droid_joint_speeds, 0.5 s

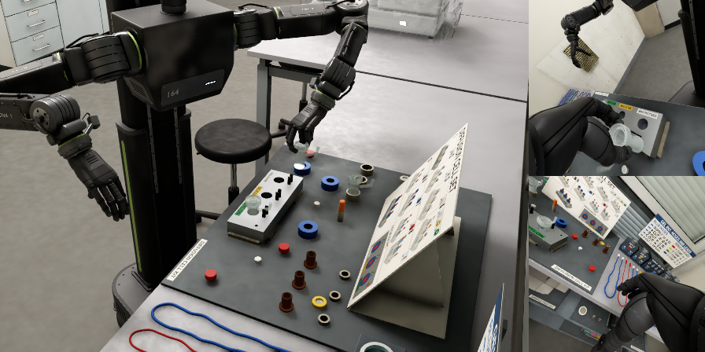R joints 120 112 -115 135 78 -64 12, 362 -371 981, 0 0 -100, 97 26 0, 81, tips 13 -10 103, 18 89 104, 3 90 105, -11 90 102, -24 88 86. L joints 105 62 -115 123 117 -49 -49, 386 148 947, 1 1 -100, 8 100 1, 30, tips 13 -17 104, 20 -59 106, 5 -61 105, -8 -34 48, -18 -35 43. Torso joints 704. Base. Camera 1211 -694 1602, -63 55 -54, 65 76 3

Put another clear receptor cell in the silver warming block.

[0.00, 0.00, 0.00, 0.00, 0.00, 0.00, 0.00, 0.00, 0.000, 0.000, 0.000, 0.000, 0.000, 0.000, 0.000, 0.000, 0.000, 0.000, 0.000, 0.000, 0.000, 0.000, 0.000, -0.09, -0.14, -0.07, 0.07, -0.26, 0.19, 0.24, 0.81, 0.000, 0.000, 0.000, 0.000, 0.000, 0.000, 0.000, 0.000, 0.000, 0.000, 0.000, 0.000, 0.000, 0.000, 0.000, 0.000, 0.000, 0.000, 0.000]
